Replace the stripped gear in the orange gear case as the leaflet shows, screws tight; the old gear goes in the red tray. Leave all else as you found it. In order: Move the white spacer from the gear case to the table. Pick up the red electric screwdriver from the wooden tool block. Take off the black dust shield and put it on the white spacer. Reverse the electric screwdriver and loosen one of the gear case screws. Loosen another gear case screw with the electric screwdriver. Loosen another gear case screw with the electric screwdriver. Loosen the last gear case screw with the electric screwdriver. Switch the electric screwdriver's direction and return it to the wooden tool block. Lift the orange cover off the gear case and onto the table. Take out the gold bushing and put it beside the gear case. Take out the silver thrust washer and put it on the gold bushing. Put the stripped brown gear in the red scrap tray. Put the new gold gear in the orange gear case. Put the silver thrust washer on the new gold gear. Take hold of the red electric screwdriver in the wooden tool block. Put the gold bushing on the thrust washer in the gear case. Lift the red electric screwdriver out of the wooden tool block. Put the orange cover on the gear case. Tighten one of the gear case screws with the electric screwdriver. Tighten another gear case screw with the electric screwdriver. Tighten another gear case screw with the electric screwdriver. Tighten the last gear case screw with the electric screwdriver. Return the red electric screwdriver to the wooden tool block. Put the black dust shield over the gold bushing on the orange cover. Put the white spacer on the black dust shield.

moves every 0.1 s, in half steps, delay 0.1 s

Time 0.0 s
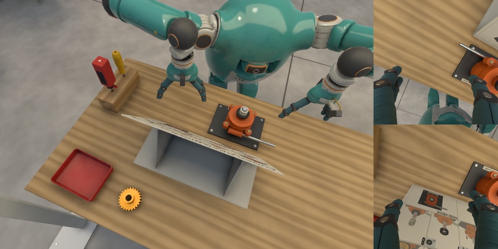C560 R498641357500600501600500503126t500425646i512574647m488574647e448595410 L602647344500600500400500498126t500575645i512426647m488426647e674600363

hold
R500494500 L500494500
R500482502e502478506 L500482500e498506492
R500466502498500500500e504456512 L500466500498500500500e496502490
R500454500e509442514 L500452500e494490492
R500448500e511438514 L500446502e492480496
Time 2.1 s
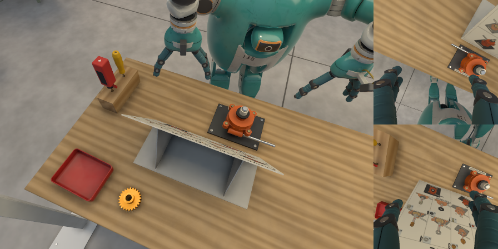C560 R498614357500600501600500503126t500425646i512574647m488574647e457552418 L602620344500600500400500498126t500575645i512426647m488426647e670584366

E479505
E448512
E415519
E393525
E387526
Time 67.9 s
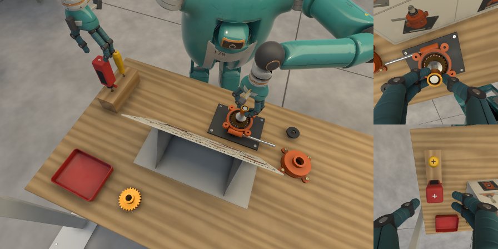C560 R430619381502600498593497463062t500460645i512540647m488539647e413574454 L553652353500600500427500568019t500518645i512482646m488483646e627593366

L527458507
L554484511
L578512514500498498500
L589536515
L584552513500500500500e580518540
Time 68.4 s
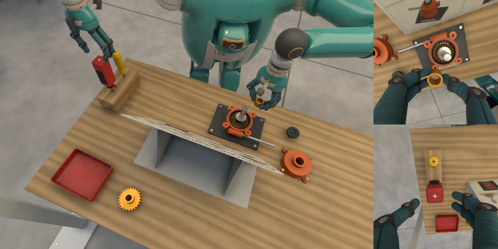C560 R430619381502600498593497463062t500460645i512540647m488539647e413574454 L566645355500600500426500567019t500519645i512483646m488483646e637589370

L578560514
L576564514
L574568515
L572566513
L562566510
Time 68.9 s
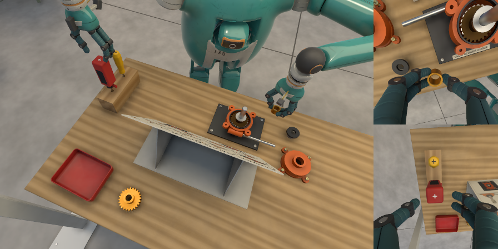C560 R430619381502600498593497463062t500460645i512540647m488539647e413574454 L588662359500600500426500567019t500519645i512483646m488483646e657595382

L543562507500498498500
L523554503
L508548501498500500500t500491497i500507498m500507498
L502534500t500496499i500503499m500503499
L500516500t500501500i500499500m500499500
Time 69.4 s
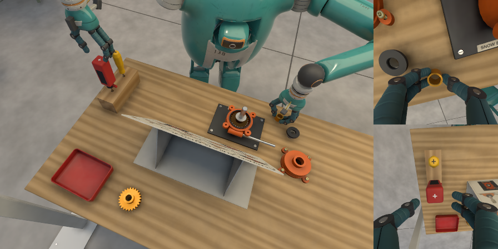C560 R430619381502600498593497463062t500460645i512540647m488539647e413574454 L596678360500600500426500567019t500519645i512483646m488483646e664603388

L500504500t500502500i500498500m500498500
Lt500503500i500497500m500497500
Lt500504500i500496500m500496500
Lt500507500i500492500m500492500
hold
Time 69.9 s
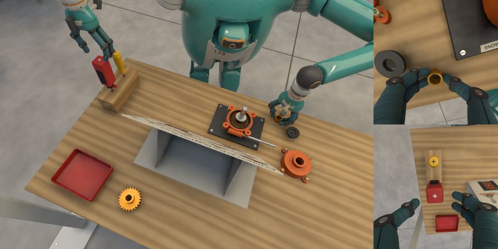C560 R430619381502600498593497463062t500460645i512540647m488539647e413574454 L596679360500600499426500567027t500523645i512479647m488479646e664604388

Lt500501500i500498500m500498500
L498482500t500507500i500493500m500492500
L498456500i500493500
L485436496e493462491
L465430494
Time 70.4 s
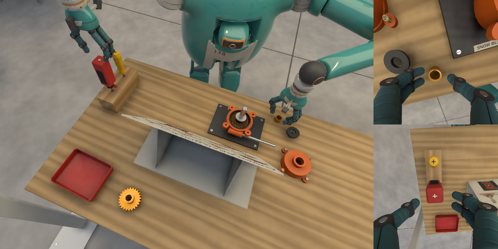C560 R430619381502600498593497463062t500460645i512540647m488539647e413574454 L595672360500600499426501567046t500532645i512469647m488469647e664602389

L444428491
L428428485
L419430484
L417432484
L415438485
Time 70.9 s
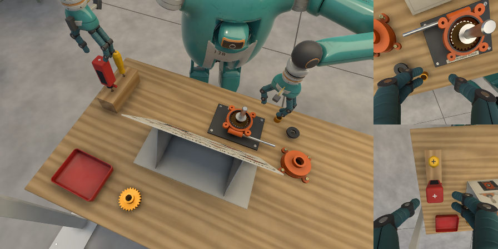C560 R430619381502600498593497463062t500460645i512540647m488539647e413574454 L578653357500600499426501567049t500534645i512467647m488467646e652593378

L409448483
L409468483e415480464
L417494484502500500500e418492470
L440522489e443510479
L471550494e476528489
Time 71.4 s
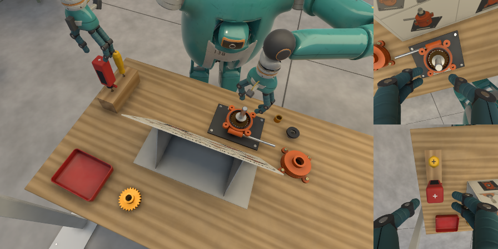C560 R430619381502600498593497463062t500460645i512540647m488539647e413574454 L556644353501600500426501567049t500534645i512467647m488467646e630588368

L494564497e498534496
L500568500i500501500m500501500
L500562502t500496500i500505500m500505500
L500554500
L500536500t500496500i500505500m500505500
